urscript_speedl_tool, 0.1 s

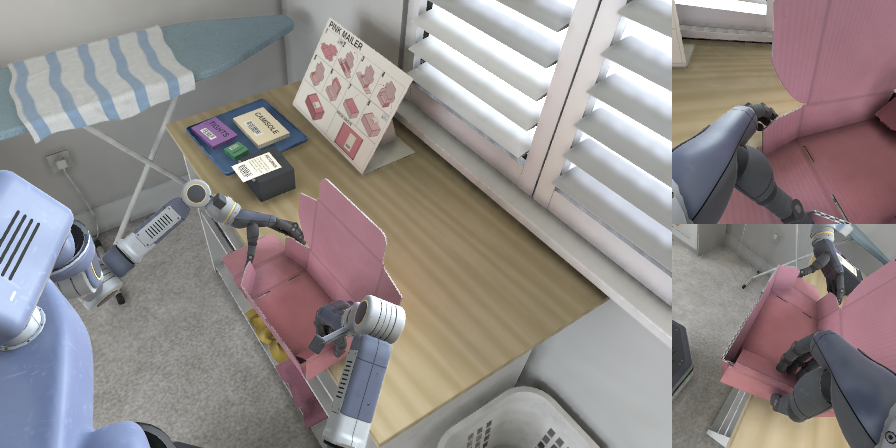R -18 955 580, -7 100 -6, -50 2 86, 30, tips 12 26 124, 22 67 124, 4 74 125, -13 72 121, -28 69 109. L -148 972 831, 38 71 -60, -86 3 -51, 96, tips 15 26 114, 21 -117 116, 4 -119 116, -12 -118 115, -28 -115 95. Base. Camera 1773, -1 72 69, 100 1 0

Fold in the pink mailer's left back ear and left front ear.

speedl(in_tool([0.000, 0.001, 0.003, 0.00, 0.00, 0.00]), a=5) # right
rq_move(217) # right
set_thumb([0.000, 0.000, 0.000]) # right
set_index([0.000, 0.000, 0.000]) # right
set_middle([0.000, 0.000, 0.000]) # right
set_ring([0.000, 0.000, 0.000]) # right
set_little([0.000, 0.000, 0.000]) # right
speedl(in_tool([-0.008, 0.022, 0.004, 0.05, 0.01, 0.00]), a=5) # left
rq_move(1) # left
set_thumb([-0.005, 0.056, -0.019]) # left
set_index([0.000, -0.036, -0.006]) # left
set_middle([0.000, -0.004, 0.009]) # left
set_ring([0.000, 0.022, 0.007]) # left
set_little([0.000, 0.018, 0.011]) # left
set_base([0.000, 0.000, 0.00])
